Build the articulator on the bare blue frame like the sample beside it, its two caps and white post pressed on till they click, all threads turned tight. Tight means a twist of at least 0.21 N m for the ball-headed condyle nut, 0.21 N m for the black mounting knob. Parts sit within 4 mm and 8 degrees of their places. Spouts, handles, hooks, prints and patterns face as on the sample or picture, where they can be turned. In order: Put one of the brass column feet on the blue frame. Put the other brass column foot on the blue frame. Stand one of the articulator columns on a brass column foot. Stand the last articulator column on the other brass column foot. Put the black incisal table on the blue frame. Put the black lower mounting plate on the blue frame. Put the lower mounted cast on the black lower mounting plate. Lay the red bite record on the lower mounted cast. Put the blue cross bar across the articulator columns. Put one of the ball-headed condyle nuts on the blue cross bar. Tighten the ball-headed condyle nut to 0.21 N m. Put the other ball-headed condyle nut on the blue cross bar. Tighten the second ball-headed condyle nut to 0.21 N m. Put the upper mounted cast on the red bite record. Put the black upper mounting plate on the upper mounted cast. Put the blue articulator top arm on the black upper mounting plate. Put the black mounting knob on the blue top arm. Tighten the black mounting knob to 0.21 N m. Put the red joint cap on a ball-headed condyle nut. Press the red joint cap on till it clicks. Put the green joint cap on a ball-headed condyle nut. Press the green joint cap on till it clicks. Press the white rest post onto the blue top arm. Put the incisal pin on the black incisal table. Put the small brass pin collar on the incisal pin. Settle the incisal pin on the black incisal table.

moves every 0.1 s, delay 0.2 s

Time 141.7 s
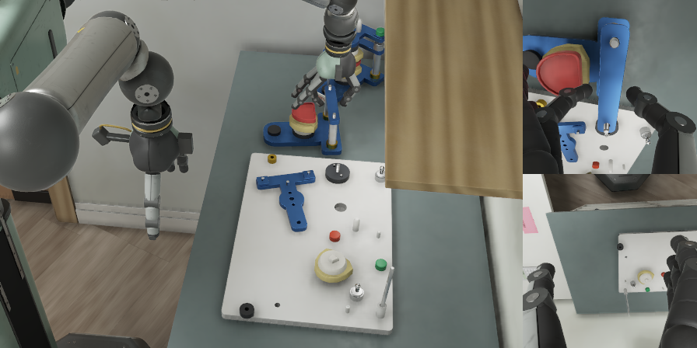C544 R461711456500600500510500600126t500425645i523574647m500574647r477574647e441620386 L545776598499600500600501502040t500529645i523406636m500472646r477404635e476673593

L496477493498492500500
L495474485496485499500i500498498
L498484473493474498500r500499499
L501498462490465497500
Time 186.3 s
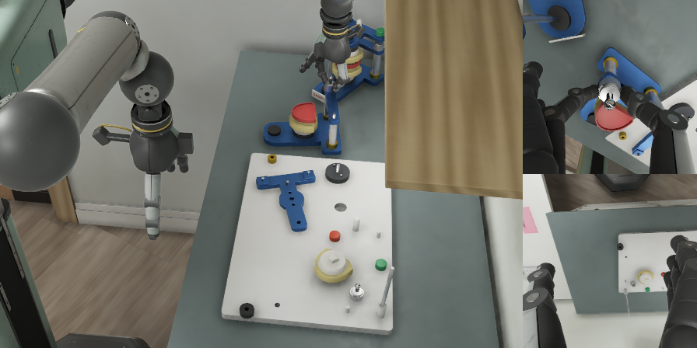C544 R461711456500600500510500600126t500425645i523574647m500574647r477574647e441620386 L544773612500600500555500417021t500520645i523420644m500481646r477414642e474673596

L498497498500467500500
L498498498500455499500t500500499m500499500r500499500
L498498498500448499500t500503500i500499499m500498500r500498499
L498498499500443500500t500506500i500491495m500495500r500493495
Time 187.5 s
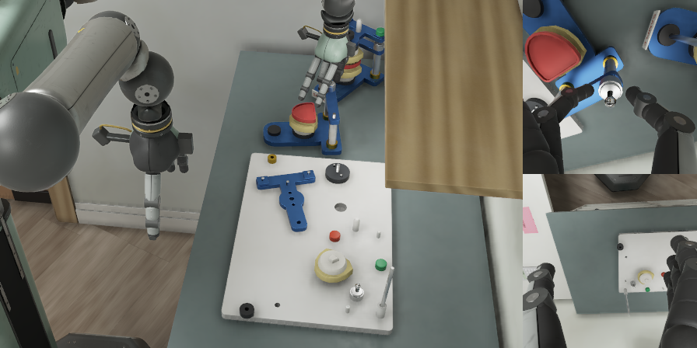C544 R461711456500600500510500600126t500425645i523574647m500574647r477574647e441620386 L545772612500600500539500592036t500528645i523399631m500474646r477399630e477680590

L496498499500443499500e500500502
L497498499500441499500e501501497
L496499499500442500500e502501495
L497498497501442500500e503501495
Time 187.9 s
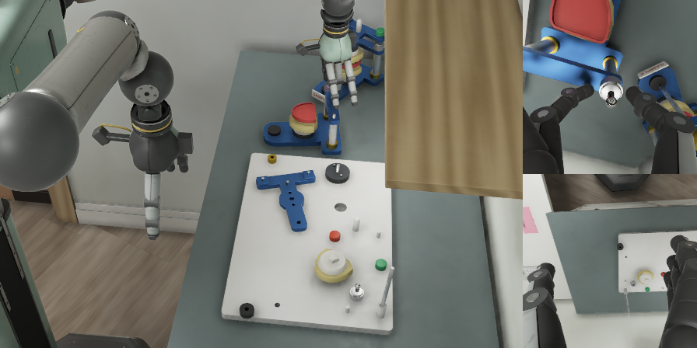C544 R461711456500600500510500600126t500425645i523574647m500574647r477574647e441620386 L544772612500600500455500589036t500528645i523398629m500474646r477398629e476680592

L497498498501441500500e502501496
L497498498500441499500e502502497
L497498499500443499500e501502497
L496499499500447500500e501499498
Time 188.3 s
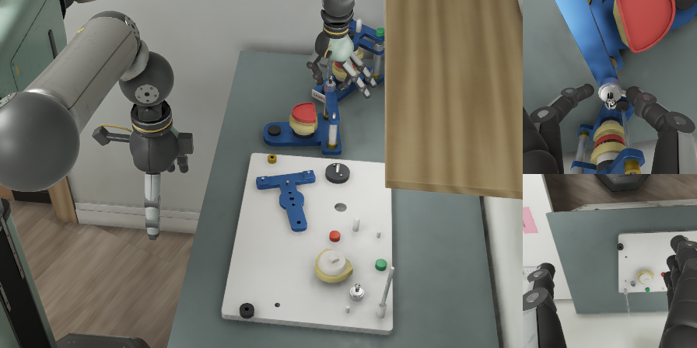C544 R461711456500600500510500600126t500425645i523574647m500574647r477574647e441620386 L544772612500600500402500522036t500528645i523398629m500474646r477398629e476680591

L497499498500455500500e501498499
L497498498501471500500
L497498498500489500500
L497498498500498500500
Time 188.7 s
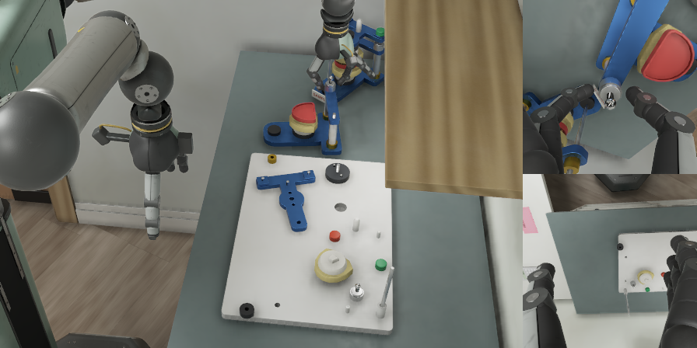C544 R461711456500600500510500600126t500425645i523574647m500574647r477574647e441620386 L544772612500600500409500459036t500528645i523398629m500474646r477397629e476679592

hold
Lt500499500m500501500
L497499499500500499500t500495500m500504500
Lm500505500e497498505
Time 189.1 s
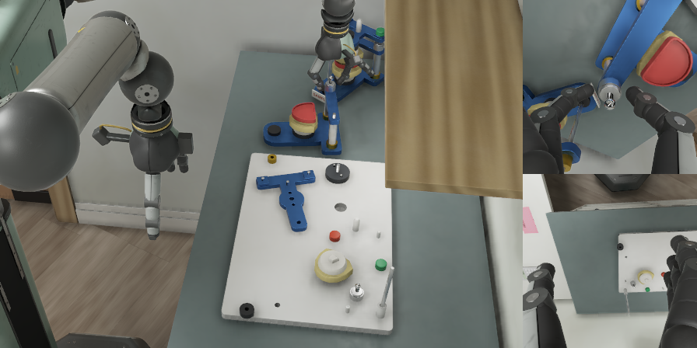C544 R461711456500600500510500600126t500425645i523574647m500574647r477574647e441620386 L544772612499600500410499457036t500528645i523398629m500474646r477397629e477679591

L496500499t500495500
Lt500495500m500505500
Lt500495500m500504500
Lt500495500m500505500
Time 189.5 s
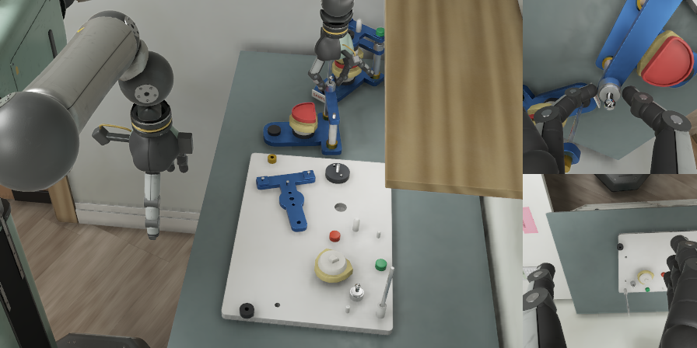C544 R461711456500600500510500600126t500425645i523574647m500574647r477574647e441620386 L544773612500600500410500457026t500522645i523398629m500479646r477397629e475678594

Lt500496499m500506498
L497498499500502500500t500486495i500504504m500522491r500505504
L497499499500516500500t500477489i500506505m500535481r500506505
L497499499500533500500t500474486i500506505m500539477r500506505
L497499499500546500500t500473486i500506505m500539477r500506505
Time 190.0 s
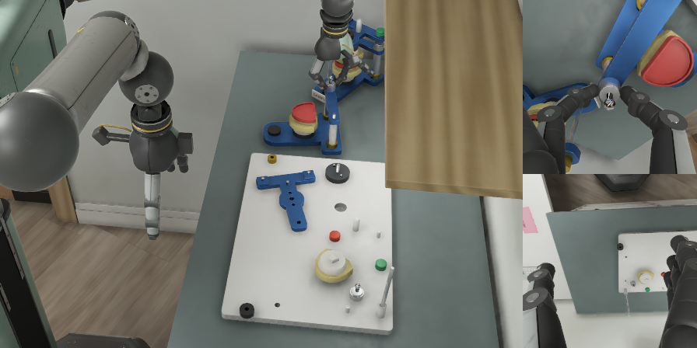C544 R461711456500600500510500600126t500425645i523574647m500574647r477574647e441620386 L544773612500600500408500461021t500520645i523399631m500482646r477400631e475678594

L498499499500552500500i500506505r500506505
L498499499500554500500t500474487i500507505r500507505
L498499499500554500500r500507504
L498499499499555500500r500507504
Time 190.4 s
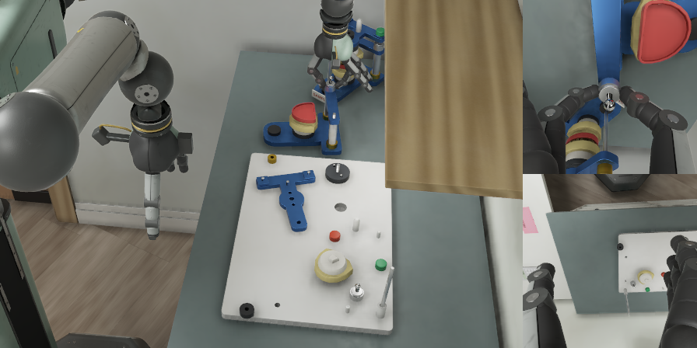C544 R461711456500600500510500600126t500425645i523574647m500574647r477574647e441620386 L544773612500600500404500529019t500519644i523406637m500482646r477407637e475675595

L498499499499555500500i500504503r500507504e502499496
L498499498500555500500i500505503r500507504e503504494
L498499498500554500500i500503502r500507503e503506493
L498499498500550500500
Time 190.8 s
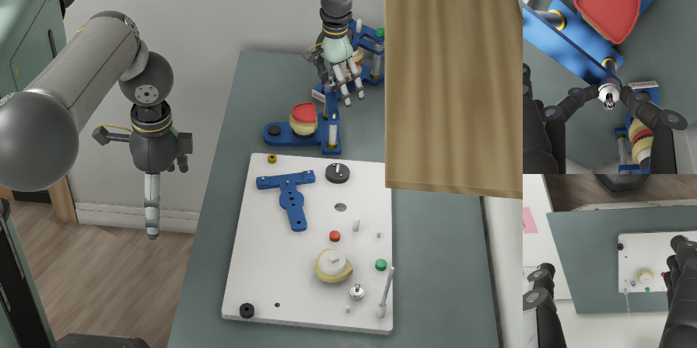C544 R461711456500600500510500600126t500425645i523574647m500574647r477574647e441620386 L544773612500600499457501590019t500519644i523412640m500482646r477415642e475673596

L498499498500543500500i500501500r500504502e503501495
L497499498500527500500
hold
L498499498501502500500i500503501
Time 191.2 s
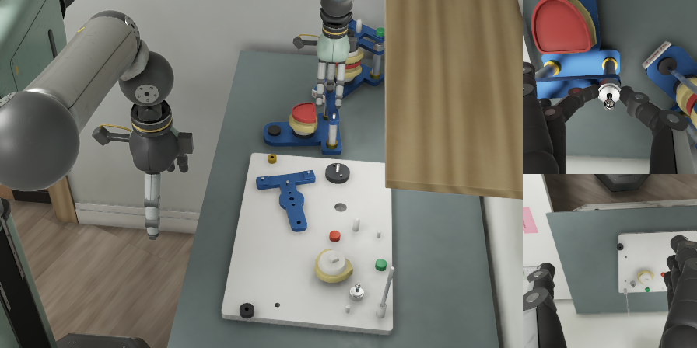C544 R461711456500600500510500600126t500425645i523574647m500574647r477574647e441620386 L544773612500600499524501597019t500519644i523415642m500482646r477422645e475673596

Li500504502
L498499498500501500500
L498499498500509500500i500504502e503506494
L498499498500518500500
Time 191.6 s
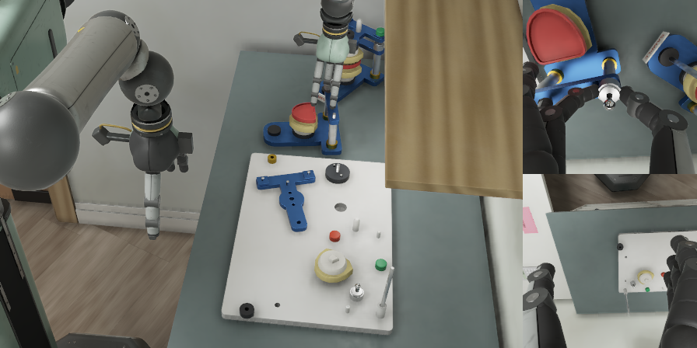C544 R461711456500600500510500600126t500425645i523574647m500574647r477574647e441620386 L544773612500600500528500596019t500519644i523419644m500482646r477423645e475673595

L498499498500524500500
L498499498500527500500e502503495
L498499498500526500500
L498498498500523500500e502504495
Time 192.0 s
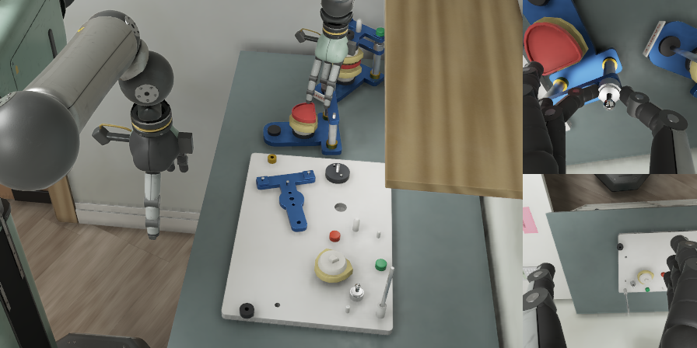C544 R461711456500600500510500600126t500425645i523574647m500574647r477574647e441620386 L544773612500600500554500584019t500519644i523421645m500482646r477423646e475673595

L498498498500515500500
L498499498500506500500
hold
hold
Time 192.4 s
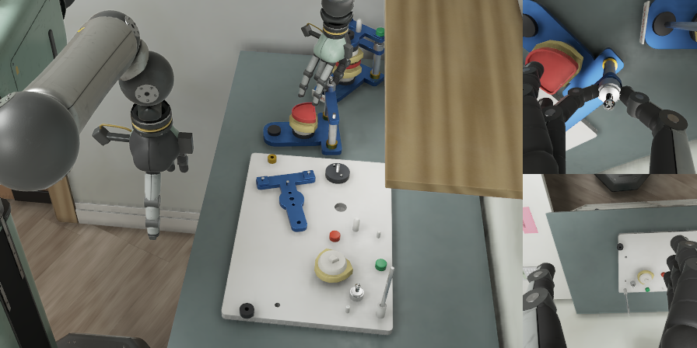C544 R461711456500600500510500600126t500425645i523574647m500574647r477574647e441620386 L544773612499600500574501567019t500519644i523422645m500482646r477423646e475674595

L497499498500508500500
L498499498500516500500
L498499498500520500500
L498498498500518500500e501503496
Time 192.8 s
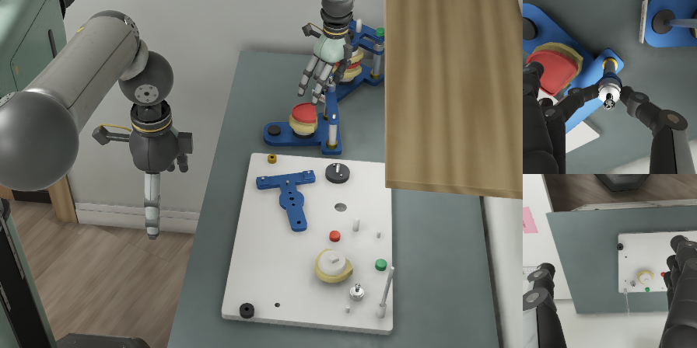C544 R461711456500600500510500600126t500425645i523574647m500574647r477574647e441620386 L544773612499600500579501561019t500519644i523422645m500482646r477423646e475673595

L497498498500511500500
hold
hold
hold
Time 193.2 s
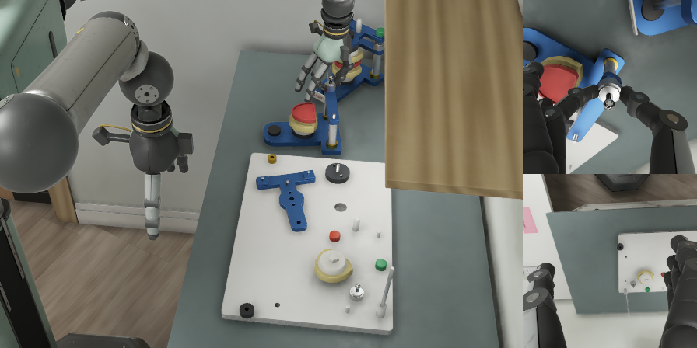C544 R461711456500600500510500600126t500425645i523574647m500574647r477574647e440620386 L544773612499600500590501544020t500519644i523422645m500482646r477423646e475673595

L498499498500513499500e502504496
L498499498500523500500
L497498499500517500500
hold
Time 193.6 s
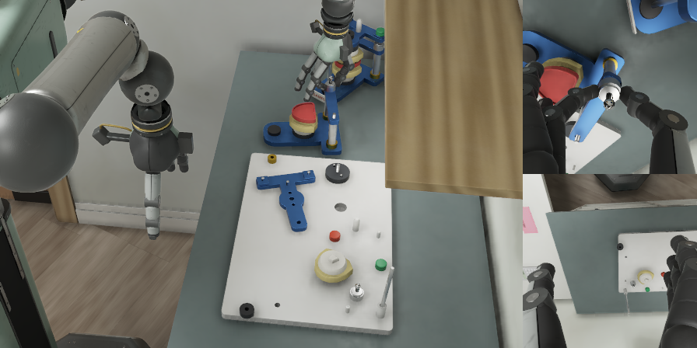C544 R461711456500600500510500600126t500425645i523574647m500574647r477574647e441620386 L544773612500600500594500534020t500519644i523422645m500482646r477423646e475674594

hold
hold
Lt500486495m500522491
L498497498t500499500m500501500
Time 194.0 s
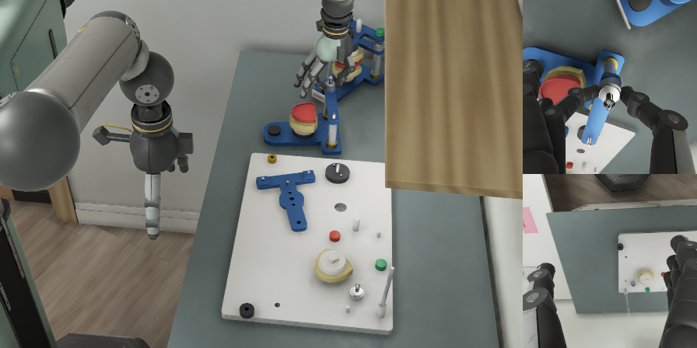C544 R461711456500600500510500600126t500425645i523574647m500574647r477574647e441620386 L544773612499600500597501525020t500520644i523422645m500482646r477423646e475673595

Lt500501500m500499500
hold
Lt500500499m500500499
Lt500500499
Lt500504500i500498499m500496500r500498499
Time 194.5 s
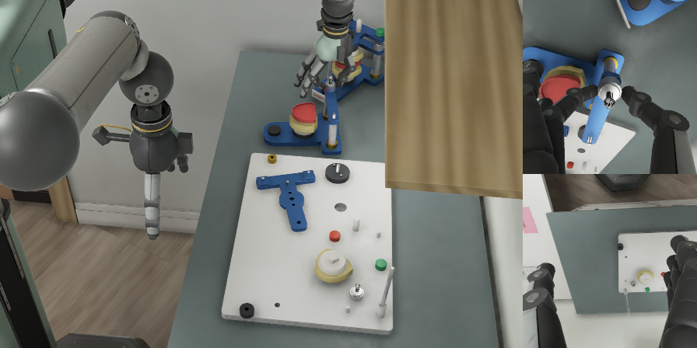C544 R461711456500600500510500600126t500425645i523574647m500574647r477574647e441620386 L544773612499600500597501524025t500522645i523422645m500479646r477423646e475673595

Lt500508500i500487493m500492500r500487493
L498498500t500508500i500484490r500486492
Lt500505500i500484489m500496500r500486492
Li500488491r500487491
L498498499i500492494r500489492
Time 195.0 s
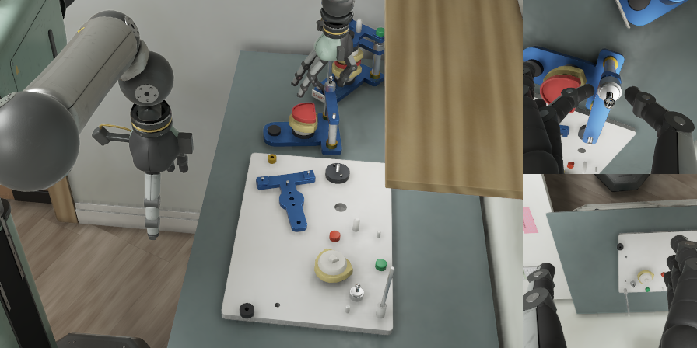C544 R461711456500600500510500600126t500425645i523574647m500574647r477574647e441620386 L544773612499600500597501524039t500529645i523409638m500472646r477411639e475673595

Li500495496r500493494
Li500497497r500496496
L497495499r500498498
L497489498i500498499r500496496
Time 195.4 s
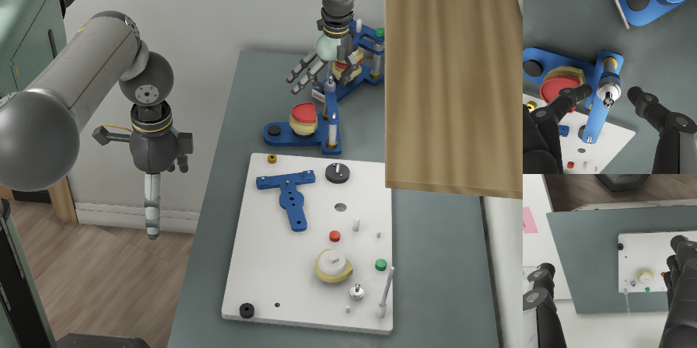C544 R461711456500600500510500600126t500425645i523574647m500574647r477574647e441620386 L544773612499600500597501524040t500530645i523400631m500472646r477400631e475673595

L498486489r500497498
L499489473499500500500
L500494459498500499500r500497497
L499500450497499499500r500498498
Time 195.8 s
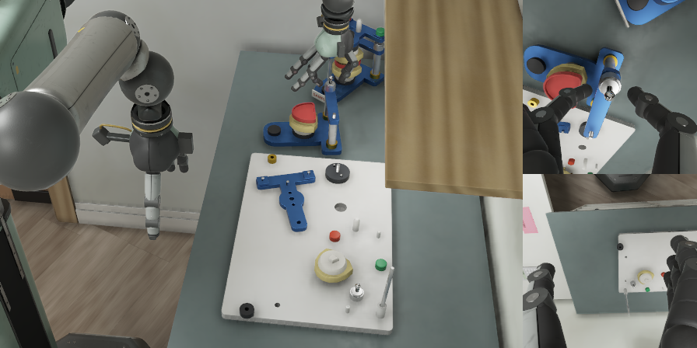C544 R461711456500600500510500600126t500425645i523574647m500574647r477574647e441620386 L545769609500600499597500524040t500530645i523397629m500472646r477399631e475669597

L500503445496499499500
L500504443496499499500
L500504444496499499500
L500504444495499499500
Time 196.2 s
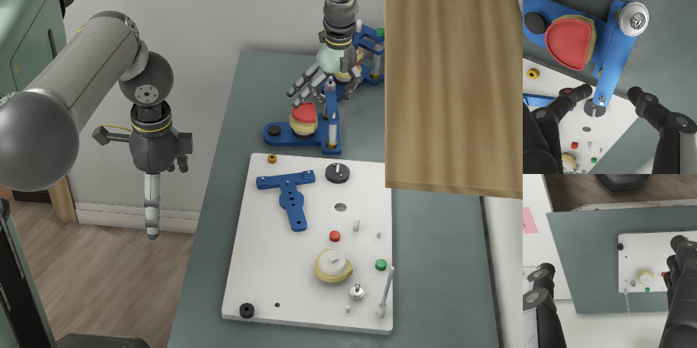C544 R461711456500600500510500600126t500425645i523574647m500574647r477574647e441620386 L545769587501600495597500525040t500530645i523397629m500472646r477397629e475668596

L501503444495499499500
L501503445495499498500
L500504443495499498500
L500504445495499498500
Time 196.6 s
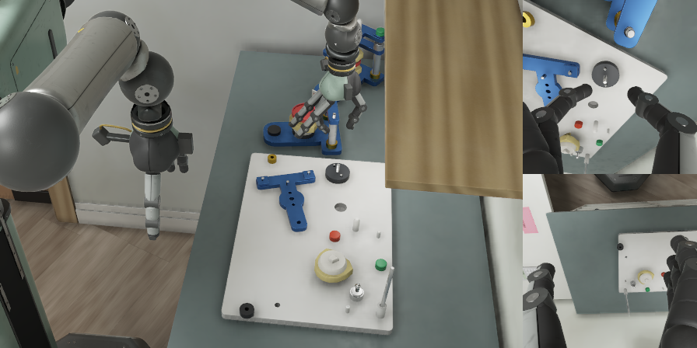C544 R461711456500600500510500600126t500425645i523574647m500574647r477574647e441620386 L546771563503599488596500527040t500530645i523397629m500472646r477397629e477671591

L501504445494499498500
L501504446495499498500
L501503444495499499500
L501503445495499498500
